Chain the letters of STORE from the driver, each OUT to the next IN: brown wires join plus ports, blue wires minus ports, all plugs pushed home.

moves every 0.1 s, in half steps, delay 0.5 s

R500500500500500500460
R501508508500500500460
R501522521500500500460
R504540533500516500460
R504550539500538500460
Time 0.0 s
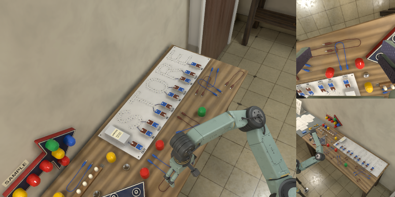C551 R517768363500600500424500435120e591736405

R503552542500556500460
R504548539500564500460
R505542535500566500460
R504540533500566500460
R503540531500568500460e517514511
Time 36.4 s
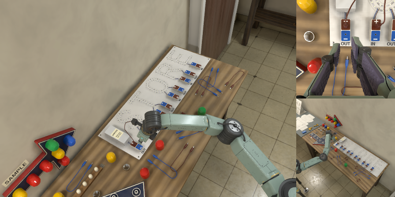C551 R475785415473594518555499584022e575761407

hold
R502498499499500498500
hold
hold
B501502501
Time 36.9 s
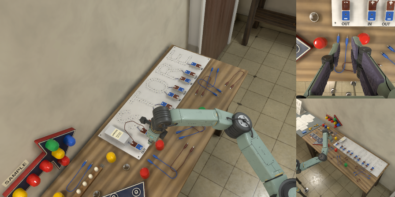C551 R487773407478596515555500584022e582751408

B505506505
B510513510
B515520515
B519526520
B523531524
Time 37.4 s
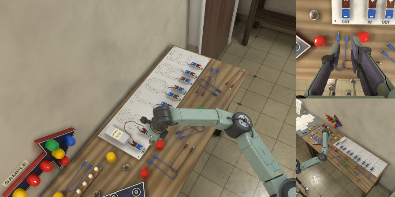C551 R487772407479597514555500584022e582751408

B527536528
B529539530
B530542532
B530542532
B530541531
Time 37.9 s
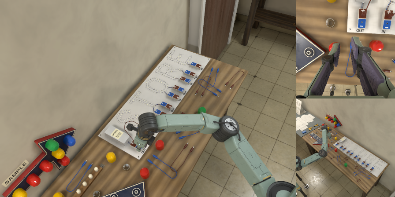C551 R473772399478597513551500586022e567751404

B529539530
B526536528
B524532525
B521528522
B517522517
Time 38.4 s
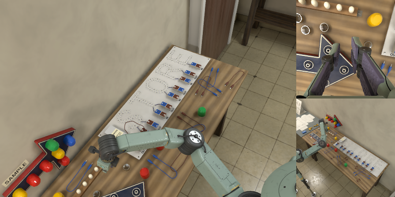C551 R431772372477597510540500592022e529751390

B511516512
B506509507
hold
hold
hold
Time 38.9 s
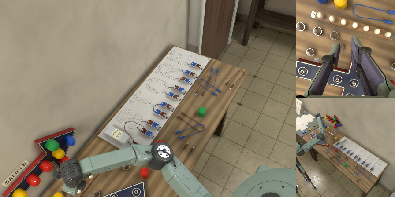C551 R402772348476597508531500595022e495751375

hold
hold
hold
R500508517
R501518536502496499500
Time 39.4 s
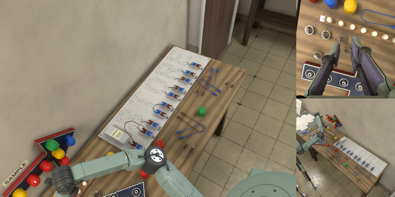C551 R398772343475597508529500596022e488751370

R503526554504478494500
R505530564507458491500
R503532565511444489500
R502530557510438488500e509502507
R502528555510434488500e508492503
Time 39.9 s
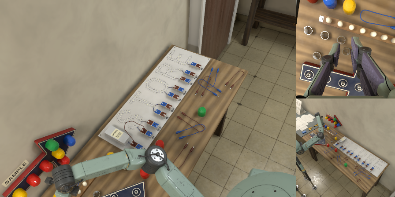C551 R397773346475597508529500596022e488751371

R502526551510436488500
R503526548508436488500
R503528548507434489500
R503530552507434489500
R502532555505436490500
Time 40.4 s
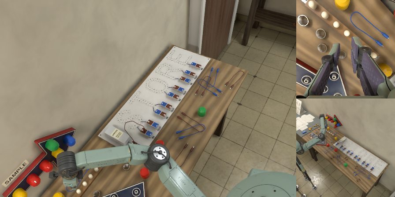C551 R398781361482598505484492598022e492754375

R502540561505442490500
R503546570503452492500
R501552570503472497500
R502556568502490499500
R501546549
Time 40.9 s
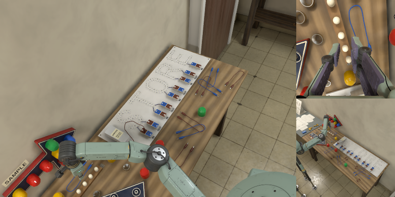C551 R399789375490599503430490571022e491756375

R501532530
R498514511
hold
R500500500500500500500
hold
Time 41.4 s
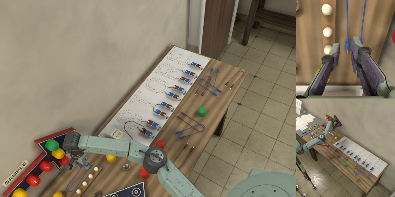C551 R399802393494600502413493548022e489761375

R500504500
R499518498
R500536500
R498546501502502499500
R498546501
R499538498
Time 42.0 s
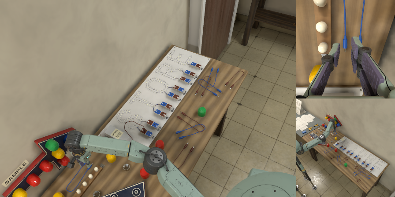C551 R399805395494600503413493548022e489763375

R500526500
R500512500
hold
hold
R500500500500500500488
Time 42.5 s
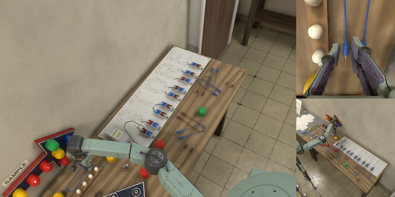C551 R399815395494600504413493549022e490767377

hold
hold
hold
hold
hold
R502480499
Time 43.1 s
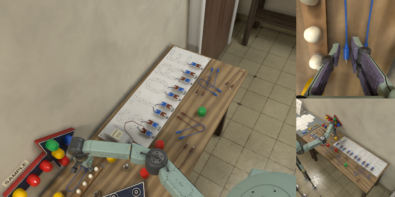C551 R399817395494600504413493549019e491769377

R506454498
R511418494
R514394491
R514382491
R514380491
R515380490501504502500
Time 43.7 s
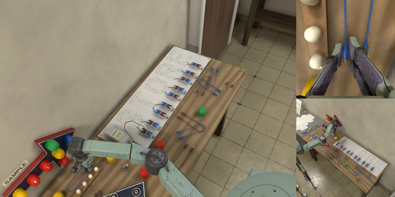C551 R399816395494600504413493549011e491769377

R515378488502510506500
R515382490505522513500
R514384491507534519500
R514390492509540524500e539456507
R514394491509542529500
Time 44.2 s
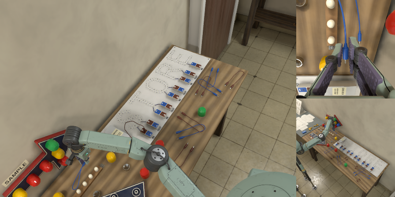C551 R402792393494600504413493549011e491755374

R522402490506544532500
R530408484503546535500
R545420479500546539500
R560434473498546539500
R574454470494544541500
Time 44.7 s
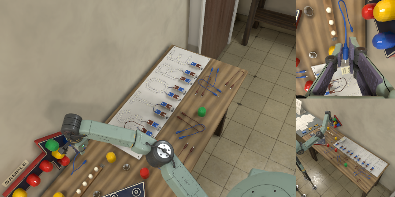C551 R406760391484598510426481564011e497739372

R582466467493544543500
R585478466491542544500e606520533
R589486464489538545500
R591496468487534545500
R596498470483534547500
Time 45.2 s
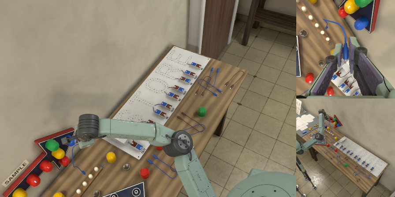C551 R416734385458587527473460587011e517731378

R599500480483530547500
R602502493483526545500e597566515
R606504515483522541500e592582510
R607506534486520535500
R605506552490512523500
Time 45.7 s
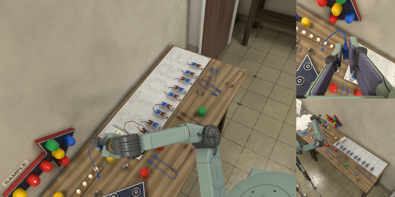C551 R439728376438567541523466591011e545735386

R606506565492506514500
R602508577
R594508584
R587508589
R585508596e532568482
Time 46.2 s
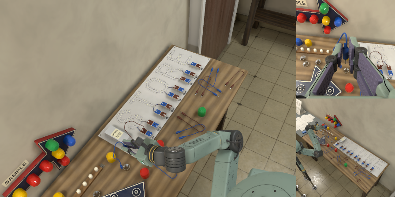C551 R467729376425545549552494585011e572754389

R582508597
R578508599
R569506594
R559504583500502500500
R542504561
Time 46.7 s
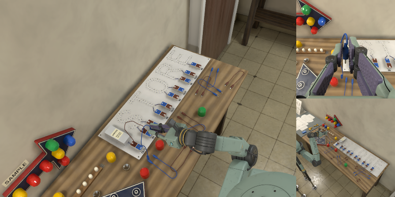C551 R491730394424542549554500584011e590777384

R525502538
R512502519
hold
hold
hold
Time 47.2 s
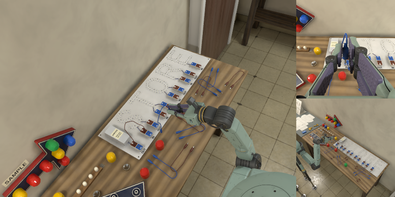C551 R513732421424542549554500584011e595788381

hold
hold
hold
hold
hold
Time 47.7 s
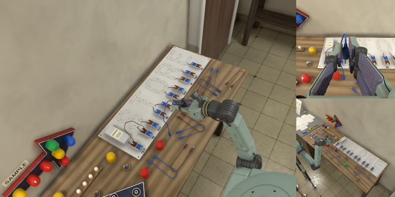C551 R516732426424542549555500584011e596789380

hold
hold
hold
hold
hold
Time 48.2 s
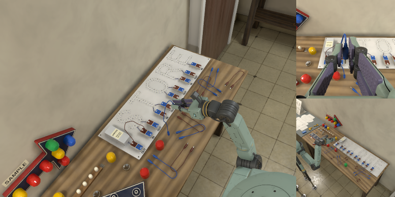C551 R516732426424542549555500584011e596789380

hold
hold
hold
hold
hold
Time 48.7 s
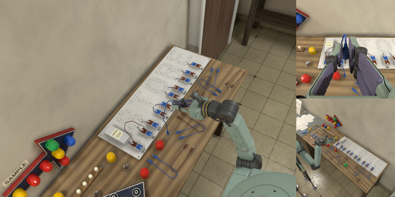C551 R516732426424542549555500584011e596789380

hold
R500520500
R498546501
R495580504
R488604507
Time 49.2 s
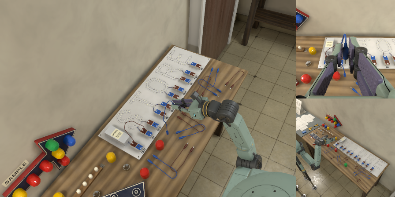C551 R516732426424542549555500584011e596789380

R477618513
R467620521
R457612529
R447608535e455580478
R438600539
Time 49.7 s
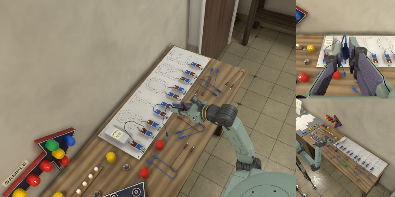C551 R516741426424542550555500584011e596797378

R428594542
R421584545
R416576544
R420572532
R430566513
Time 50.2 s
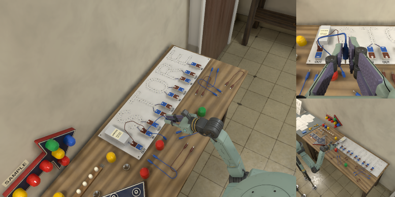C551 R506772433424542549555500584011e589822371

R452550499
R472534489
R491516493
hold
R500500500
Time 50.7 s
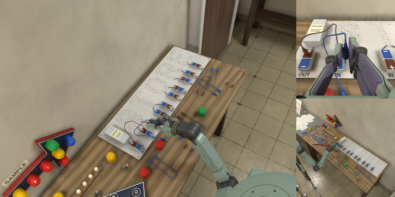C551 R485795443424543549554500584011e576834369

hold
hold
R500506500
R500514500
R501514502
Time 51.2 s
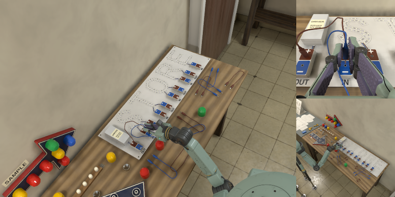C551 R478803442424542549555500584011e572839366

R503510501
R502508499
hold
R499504498
R502504499
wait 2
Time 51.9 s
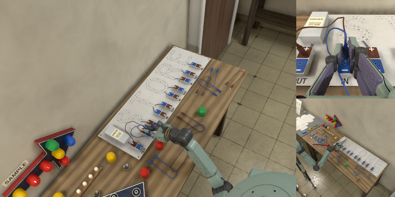C551 R478805443424542549555500584011e572840365

hold
hold
R505502496495500493500
R508500493490500485500
R507500495484500474500
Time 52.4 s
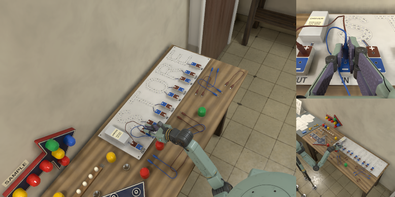C551 R478806442424542550555500584011e572841364

R505500496478500464500
R502500499470500456500
R498500501467502453500
R495500504466508451500
R493498505469514456500e456388559
R494498502477514466500e469402542
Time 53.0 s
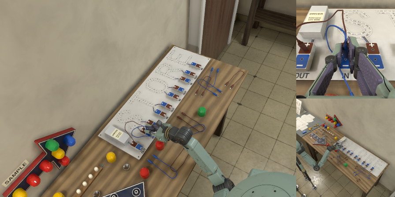C551 R479805441427549548555500584012e573835369

R498498501483510477494e482424526
R500498500491506486494
R500498500499502496494
hold
hold
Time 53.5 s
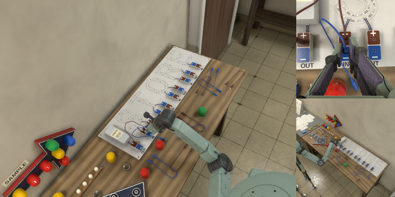C551 R479805442457585530558500582012e566806389

hold
hold
hold
R500502500498500501500e509488501
R502506499e511488500
